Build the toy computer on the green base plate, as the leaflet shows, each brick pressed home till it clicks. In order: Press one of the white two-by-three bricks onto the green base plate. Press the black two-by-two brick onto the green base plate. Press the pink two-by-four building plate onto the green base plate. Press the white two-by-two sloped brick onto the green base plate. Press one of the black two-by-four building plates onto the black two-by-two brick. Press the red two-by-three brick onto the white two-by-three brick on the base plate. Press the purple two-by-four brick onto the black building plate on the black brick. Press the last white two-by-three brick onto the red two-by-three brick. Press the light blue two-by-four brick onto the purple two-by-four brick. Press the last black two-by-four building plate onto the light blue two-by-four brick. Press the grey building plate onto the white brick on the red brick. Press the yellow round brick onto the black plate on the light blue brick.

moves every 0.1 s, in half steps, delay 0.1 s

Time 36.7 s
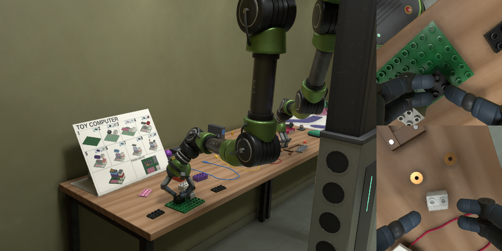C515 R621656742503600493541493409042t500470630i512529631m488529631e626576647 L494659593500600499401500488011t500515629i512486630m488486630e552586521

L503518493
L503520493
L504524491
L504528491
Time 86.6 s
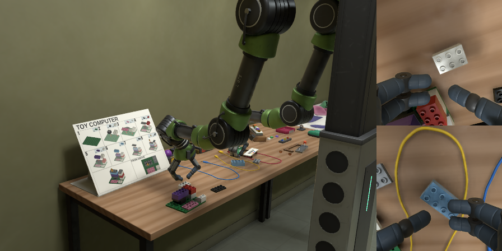C515 R564656703500600500435500424020t500481629i512518631m488518631e608582625 L499654624500600500595500530020t500519629i512483630m488482630e531579551

L504508521500530500500
hold
L502500501
hold
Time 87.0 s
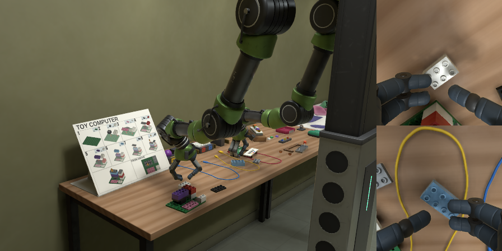C515 R564656703500600500435500424020t500481629i512518631m488518631e608582625 L500656628500600500599500513020t500519629i512483630m488482630e529576556

hold
hold
L499514497
L499526497
L499532497
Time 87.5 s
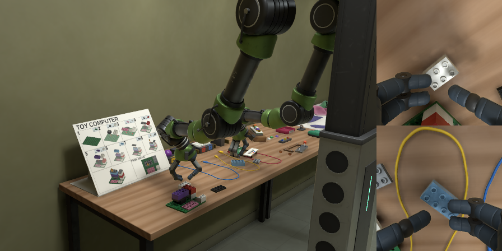C515 R565656703500600500435500424020t500481629i512518631m488518631e608582625 L500658628500600500599500513020t500519629i512483630m488482630e528576557

L501528498
L501520498
Lt500496500i500504500m500504500
L501504498t500495500i500505500m500505500
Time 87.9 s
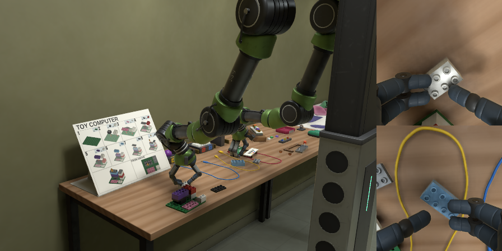C515 R564656703500600500435500424020t500481629i512518631m488518631e608582625 L500662628500600500599500513018t500518629i512483630m488483630e527575558

L501502498
Lt500495500i500499500m500499500
Lt500498499i500501499m500501499
Lt500497498i500502498m500503498
Lt500499498i500504498
Lt500498499i500504499m500504499
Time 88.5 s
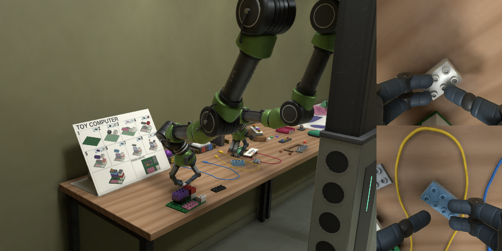C515 R564656703500600500435500424020t500481629i512518631m488518631e608582625 L499662628500600500599500513012t500515628i512485630m488485630e527575558

L502502496
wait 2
L502480496
L502458494500494500500
L503438486500476500500t500497499
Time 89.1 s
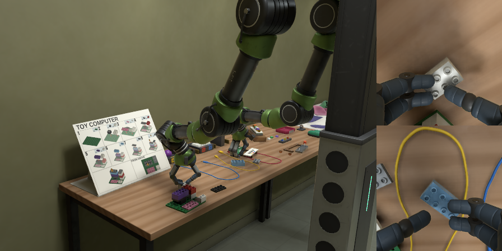C515 R564656703500600500435500424020t500481629i512518631m488518631e608582625 L499659628500600500599500513011t500515629i512486630m488486630e528576557

L507432477500454500500t500496498m500503499
L510442465500436500500i500503499
L511454461502426501500t500495497m500504498
L511468461503420499500t500494497i500504498
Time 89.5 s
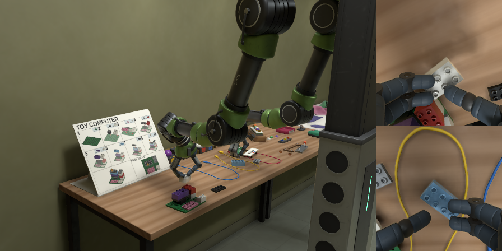C515 R565656703500600500435500424020t500481629i512518631m488518631e608582625 L501650624500600500591500542011t500515629i512486630m488486630e535581546

L511476461503420499500m500505498
L511482461501420498500
L511484461500420500500
L511488461500420500500
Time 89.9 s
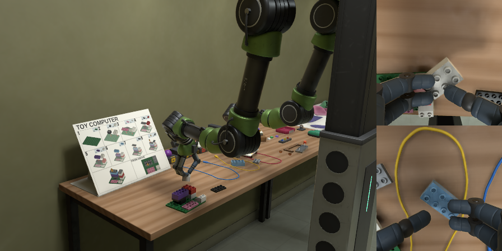C515 R564656703500600500435500424020t500481629i512518631m488518631e608582625 L502646618500600500562500578011t500514629i512486630m488486631e543585534

L511490461501420503500
L511494461502420501500
L511498461502420501500
L510502465500426500500
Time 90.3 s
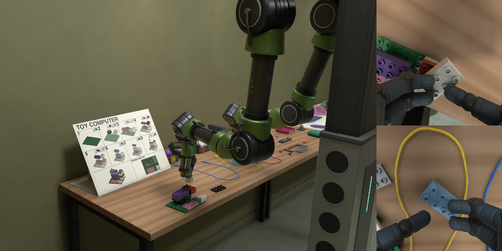C515 R565656703500600500435500424020t500481629i512518631m488518631e608582625 L504645611500600501521500598011t500514629i512486630m488486631e551586523

L508506469500434500500
L505512476499452502500
L505516483501468503500
L504514491t500493496i500505498
